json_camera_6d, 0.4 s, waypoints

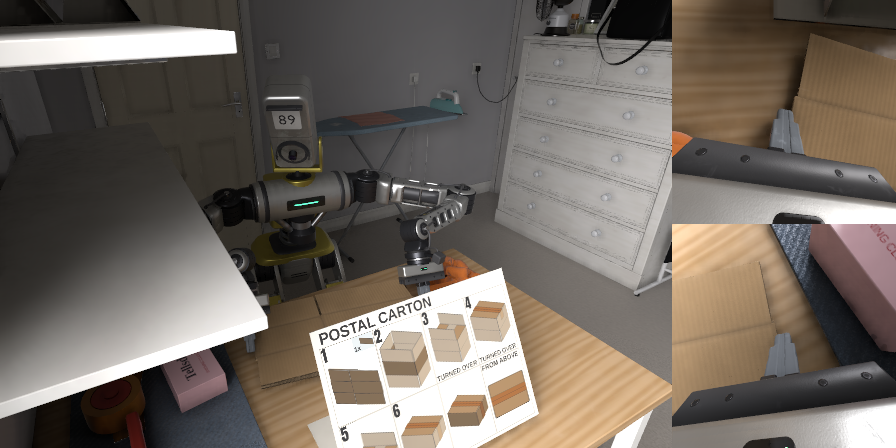R -205 295 1040, 13 99 -6, -97 11 -21, 0. L 237 223 1130, 15 99 -5, -97 13 -22, 0. Base. Camera 1495, -2 -90 -44
{"right": {"position": [-0.205, 0.295, 1.040], "rotation": [0.205, -0.081, -0.976, -0.970, 0.114, -0.213], "gripper": 0.000}, "left": {"position": [0.237, 0.223, 1.130], "rotation": [0.206, -0.083, -0.975, -0.967, 0.133, -0.216], "gripper": 0.000}, "base": [0.000, 0.000, 0.000]}

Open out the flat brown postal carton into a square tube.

{"right": {"position": [-0.204, 0.294, 1.040], "rotation": [0.205, -0.082, -0.975, -0.969, 0.122, -0.214], "gripper": 0.000}, "left": {"position": [0.232, 0.198, 1.117], "rotation": [0.205, -0.083, -0.975, -0.969, 0.126, -0.214], "gripper": 0.000}, "base": [0.000, 0.000, 0.000]}
